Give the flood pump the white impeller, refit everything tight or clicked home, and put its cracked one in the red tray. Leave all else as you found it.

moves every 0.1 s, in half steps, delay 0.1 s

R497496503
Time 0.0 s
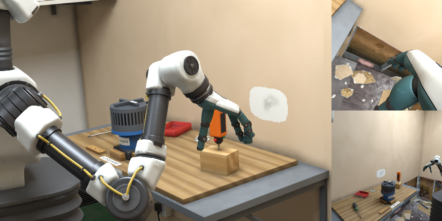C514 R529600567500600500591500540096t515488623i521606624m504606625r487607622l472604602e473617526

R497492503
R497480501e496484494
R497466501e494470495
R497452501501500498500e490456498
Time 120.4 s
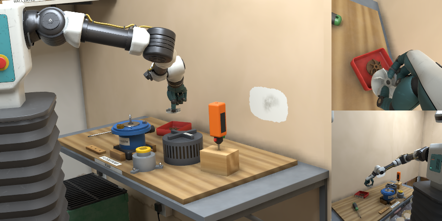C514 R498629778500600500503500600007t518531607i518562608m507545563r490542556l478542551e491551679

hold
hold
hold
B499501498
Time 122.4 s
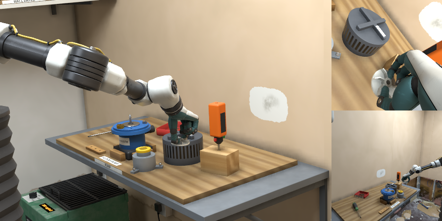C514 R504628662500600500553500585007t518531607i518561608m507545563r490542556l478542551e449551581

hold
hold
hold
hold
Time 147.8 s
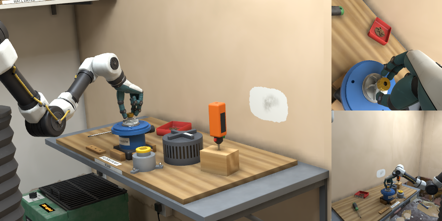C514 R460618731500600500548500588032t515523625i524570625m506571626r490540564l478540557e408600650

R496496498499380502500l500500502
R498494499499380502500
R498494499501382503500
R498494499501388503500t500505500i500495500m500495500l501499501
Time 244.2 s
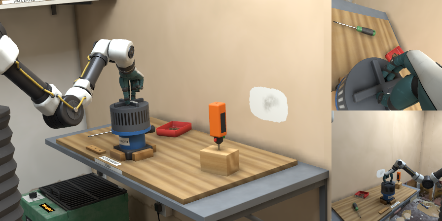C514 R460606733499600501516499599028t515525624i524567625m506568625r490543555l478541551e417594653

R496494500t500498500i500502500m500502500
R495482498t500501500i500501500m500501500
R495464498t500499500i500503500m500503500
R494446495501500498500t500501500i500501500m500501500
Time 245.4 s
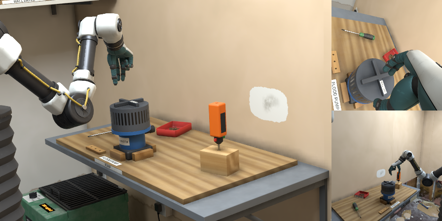C514 R453583717500600501516499599058t515510624i523583626m507583625r490541563l478539556e425592646

Rl501500502
R497496501
Rr500499501
hold
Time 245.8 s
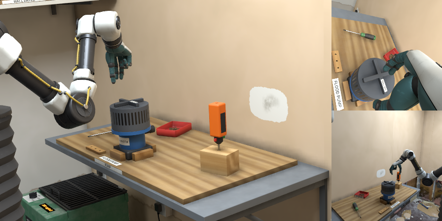C514 R452581716499600501516500599060t515509624i523584626m507584625r490541565l479539559e426592645

hold
hold
hold
hold
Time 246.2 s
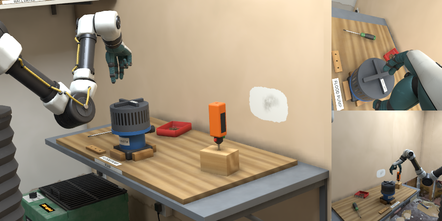C514 R452581716499600501516500599060t515509624i523584626m507584625r490540566l479539560e426592645

hold
hold
hold
hold
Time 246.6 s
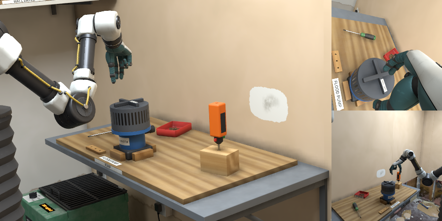C514 R452581716499600501516500599060t515509624i523584626m507584625r490540566l479539560e426592645

done
